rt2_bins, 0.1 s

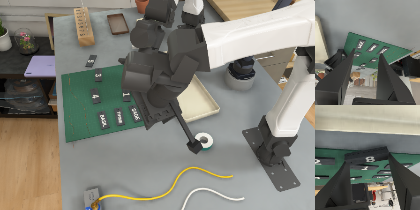R 333 -48 18, 44 22 -87, -44 90 0, 69. L 361 197 118, 15 -45 -88, 97 22 6, 44. Camera 476 586 640, -20 -64 -74, -96 28 1

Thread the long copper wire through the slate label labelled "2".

0 128 128 128 128 128 128 55 128 128 128 128 128 128 105
